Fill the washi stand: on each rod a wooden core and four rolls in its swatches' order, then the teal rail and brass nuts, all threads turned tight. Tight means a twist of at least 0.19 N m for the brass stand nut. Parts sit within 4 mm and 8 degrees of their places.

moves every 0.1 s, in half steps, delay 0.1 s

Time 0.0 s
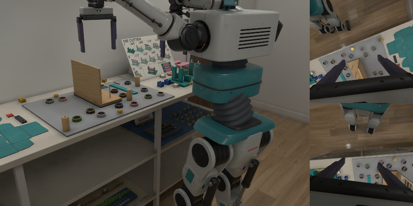C522 R524575587500600500416500446128e589517622 L439560540500600500416500446128e463496468

hold
B500500503
B500500510
B500500521
R499500498 L499500498 B500500531
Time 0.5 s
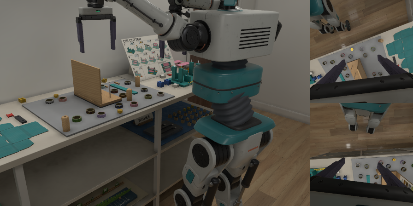C522 R522575585500600500417500444128e588517622 L439560537500600500417500444128e463496467

B500500540
L501500497 B500500549
L501500497 B500500557
R499500498 B500500563
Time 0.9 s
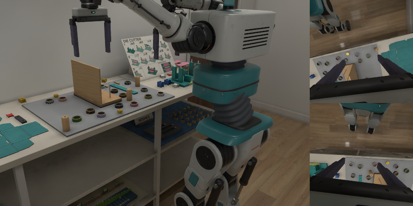C522 R513575577500600500426500433128e575517622 L437560517500600500425500433128e470496453

B500500568
B500500573
B500500576
L501500497 B500500578
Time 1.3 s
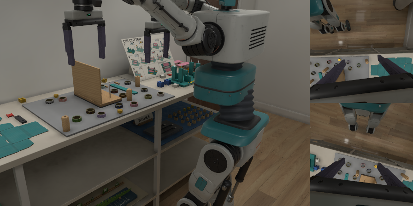C522 R501575560500600500442500419128e552517618 L439560485500600500442500419128e485496430

B500500578
L500500500 B500500576
B500500573
B500500570
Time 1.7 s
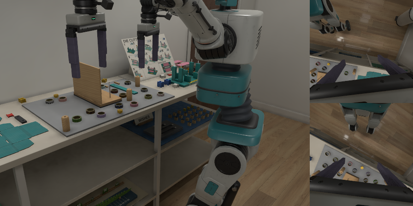C522 R492575540500600500463500407128e527517608 L450561452500600500463500407128e508497409

B500500565
B500500558
B500500550
L499500503 B500500542
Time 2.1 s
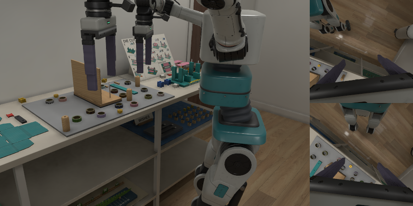C522 R489575520500600500483500401128e506517592 L466561426500600500483500401128e535497395

B500500533
B500500523
L498500501 B500500513
R499500503 B502500502
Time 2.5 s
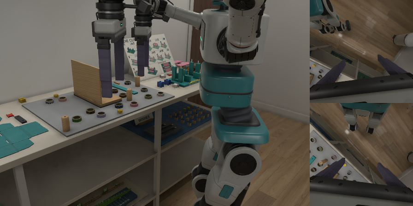C522 R488575513500600500491500400128e501517587 L473561418500600500491500400128e543496392

B508500488
B517500473
L495500503 B527499459
R495502503 L493502505 B536498447
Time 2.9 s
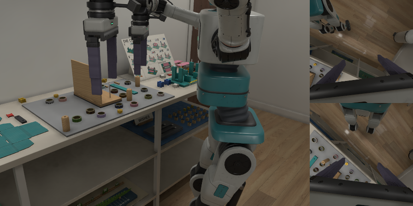C522 R484575519500600500486500401128e500517590 L463560424500600500485500401128e535496394

B542498438
R499500503 L498500504 B546497433
B547497431
R501500502 B545497433
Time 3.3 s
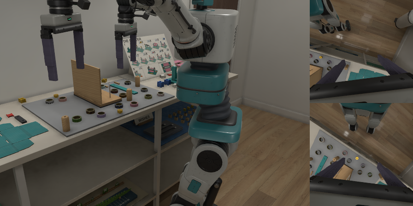C522 R467575542500600500467500406128e498517607 L429561453500600500466500406128e496496408

B540497438
B534498448
B526499460
L502500496 B517500474
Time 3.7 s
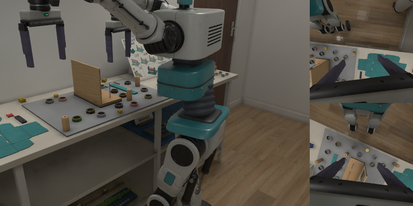C522 R457575565500600500450500413128e500517625 L403561485500600500450500413128e460496430

B507500489
R501498494 L503498493
hold
hold
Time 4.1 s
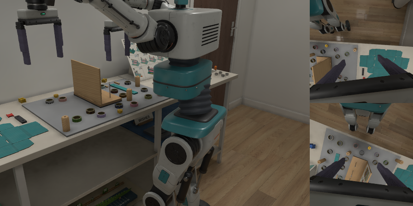C522 R456575569500600500447500415128e500517629 L400560490500600500447500415128e451496436

hold
hold
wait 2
L499500498
L498500494500498500500
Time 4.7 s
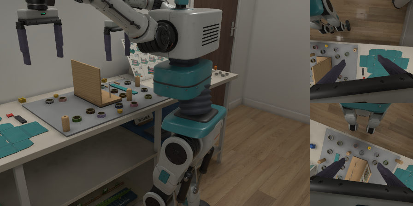C522 R456575569500600500447500415128e500517629 L400560490500600500447500415128e452496436

L499502488502496499500
L499504481503494501500
L500506476503494501500e512510479
L501508470504492499500e516510477
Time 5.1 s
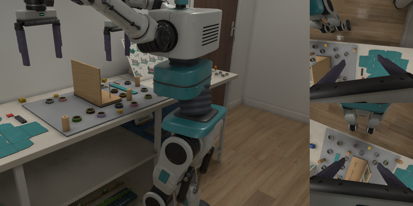C522 R456575569500600500447500415128e500517629 L399561488500600501450501414128e453498434

L500510468506490498500e515518473
L501514466506490498500e514526471
L503520466506490498500e516530470
L507524468507490495500e515534468
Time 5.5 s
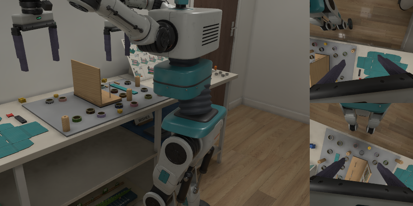C522 R456575569500600500447500415128e500517629 L400563481500600506456505410128e456502428

L510528472508492494500e511540470
L510534479510494493500e510546472
L511540488510494493500e506550474
L512544497510496493500e504550478
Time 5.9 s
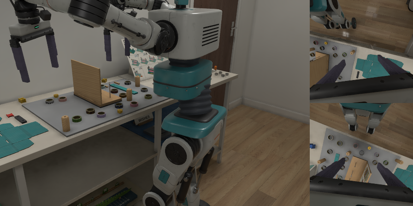C522 R456575569500600500447500415128e500517629 L402570475504599513462514409128e459512421

L515546507512500492500e498558482
L515546519512502492500e492560488
L516544530510506493500e485562496
L517542542510508493500e478562503
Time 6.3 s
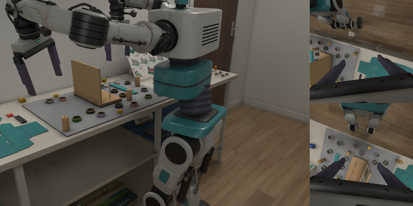C522 R456575569500600500447500415128e500517629 L405580476509597522464524410128e459524417

L516538552508512494500e472554512
L517536556507516495500
L516530562505518497500e463546523
Re500500500 L516522566503520498500e459538533
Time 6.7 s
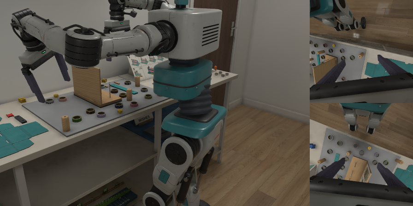C522 R456575569500600500447500415128e500517629 L409589489516595528456532416128e451539420

L518516568502522499500e458526534
L517510571499524503500e455516541
L514506566497524507500e458506541
L514500559496522508500e462502540
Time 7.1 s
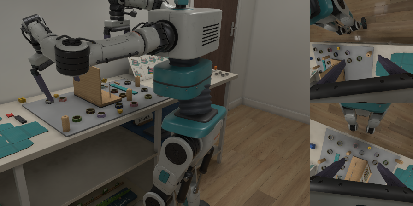C522 R456575569500600500447500415128e500517629 L412592502520595526444532424128e443543427

L512496553496522508500e463494542
L508496548492522510500e467486540
L507494542492520513500e469480540
L504492534492518513500e474478537
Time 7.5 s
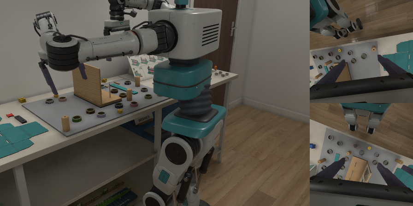C522 R456575569500600500447500415128e500517629 L414592514517597517429525434128e435541436

Re500500500 L502490528491516511500e479474534
L500490522491514511500e483472531
L500488517492512513500e486474529
L497488514492510513500e490474521
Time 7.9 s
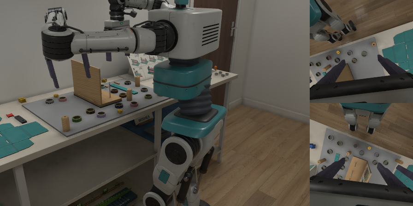C522 R456575569500600500447500415128e500517629 L414590521510599508419513442128e430536444

L497492509492508510500e492476520
L497492507493508507500e494480516
L496494505495506506500e496482512
L498496504
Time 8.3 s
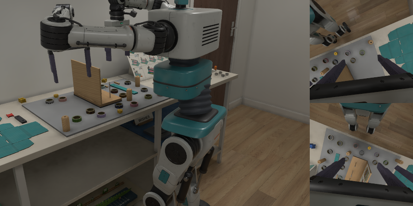C522 R456575569500600500447500415128e500517629 L414588523502600502415503448128e428530449

L498496501499502503500
hold
hold
hold
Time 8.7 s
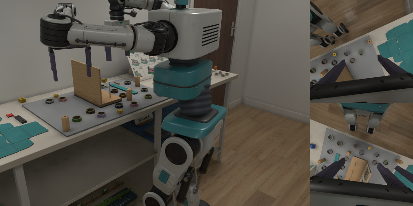C522 R456575569500600500447500415128e500517629 L413587523500600500414500449128e427529450

R503510505499508498460 L499512503507500503460
R506522513497520495460 L497526507515500507460
R513538523492536491460 L495546513525498515460
R517554532487550487460 L492564517535498520460
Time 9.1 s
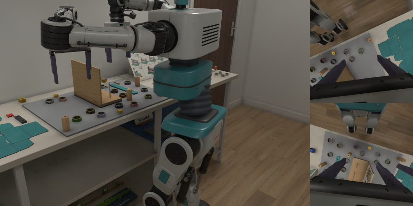C522 R457578571503600498438500421109e501519630 L413591525495600508414500449114e429531447

R520566540484560487460 L494578519538500520460
R520570540482566488462 L494586516535500520471
R520572540480568489500 L496590512525500515500
R518572541478568493500e568550557 L499590506513500508500
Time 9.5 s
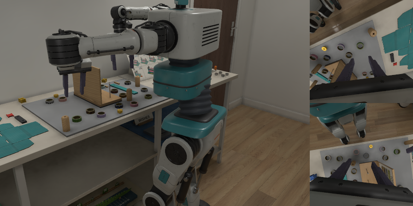C522 R461593579508598482409500458069e508529642 L411609528481593532414500449056e437539434

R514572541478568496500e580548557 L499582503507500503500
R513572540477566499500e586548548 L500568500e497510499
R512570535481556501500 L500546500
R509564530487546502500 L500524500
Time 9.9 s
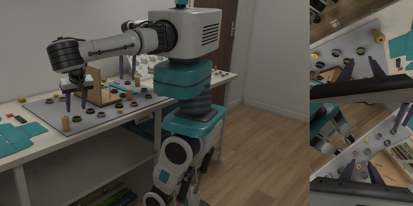C522 R464609588497593464400500509050e526540654 L411626529479591537414501449056e438543433

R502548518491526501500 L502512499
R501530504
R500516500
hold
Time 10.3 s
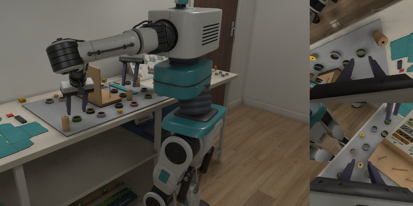C522 R465619591490591460403501525050e535547658 L411628529479591537414500449056e437544434

hold
hold
R501486502504498499500
R503476505511494498500
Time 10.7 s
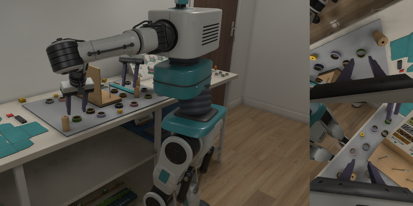C522 R465619591491591461403500524050e535547658 L411628529479591536414500449056e437544434

R509476513525484495500
R517482522542474493500
R522490529553466493500
R521496534560464495500
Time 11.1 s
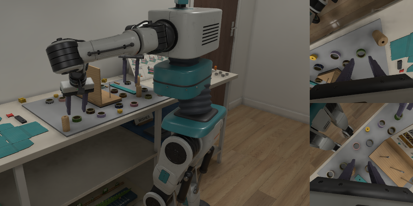C522 R468614595498598483400499509050e528540656 L411628529479591536414500449056e437544434

R518500536560464500500
R517502535558464504500e444460461
R513508530551468507500
R510516522539476507500
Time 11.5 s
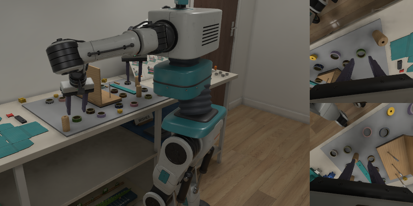C522 R472614603494596527402499481050e515531648 L411628529479591536414500449056e437544434

R505522511522486504500
R502522503
R500514500
hold
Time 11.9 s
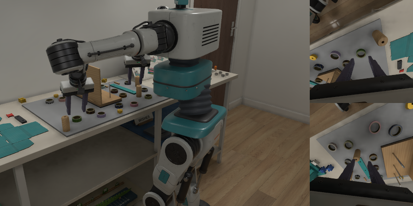C522 R473619605488591540404500472050e509531643 L411628529479591537414500449056e437544433

hold
hold
R506500505
R511500512
R517500518
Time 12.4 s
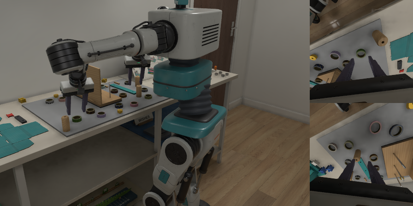C522 R473619606488591539404500472050e510532643 L411628529479591537414500449056e437544433

R521502520
R517502518500502500500
R510500510
R505500504
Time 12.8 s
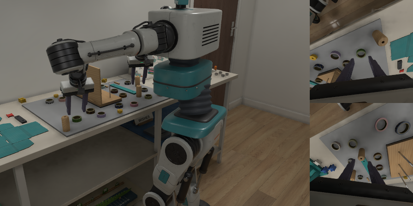C522 R477619610489591539404499473050e514531647 L411628529479591537414500449056e437544433

hold
R500500500
hold
R500502500
R500512500
R502528499
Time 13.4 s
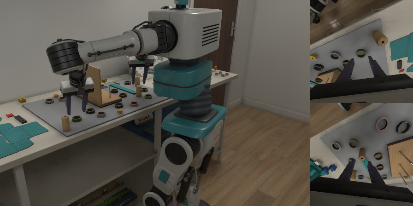C522 R477619610489591539404500473050e515531647 L411628529479591536414500449056e437544433

R502546499501500497500
R500556500
R500548500
R502532499
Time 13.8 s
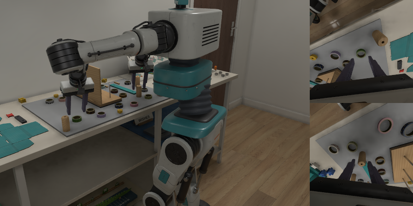C522 R478628610490591540404501473050e513537646 L411628529479591536414500449056e437544433

R502516499
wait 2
R500500500500500500460
R500500500500500500460
R500500500500500500460
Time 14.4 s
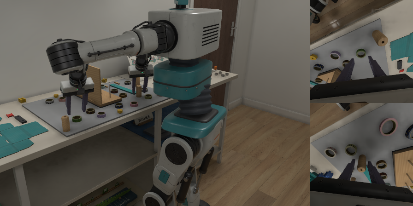C522 R478633610490591540404501473050e512540646 L411628529479591536414500449056e437544433

hold
R500500500500500500468
hold
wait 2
R496488501
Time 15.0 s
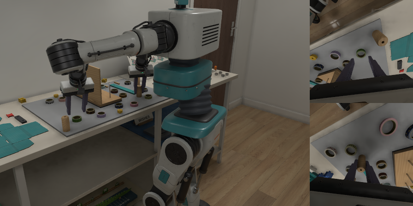C522 R478633610490591540404501473029e512540646 L411628529479591536414500449056e437544433

R487474502500498500500
R466462507500492500500
R444452510500486500500
R423450512500484500500
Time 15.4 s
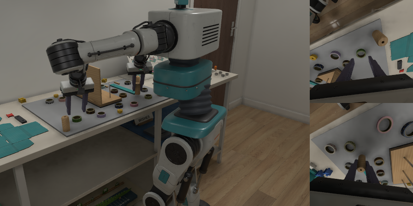C522 R474628610489591539404501470029e512536646 L411628529479591536414500449056e437544433

R411454515501482502500
R405456517501478502500
R405456517499478503500
R405460517498478501500
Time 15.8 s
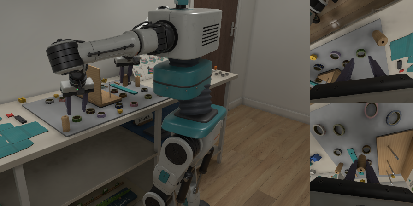C522 R455617613483591537410501457029e510530643 L411628529479591536414500449056e437544433

R405460517501478502500
R405460517501478502500
R405460517501478502500
R404460515501478502500
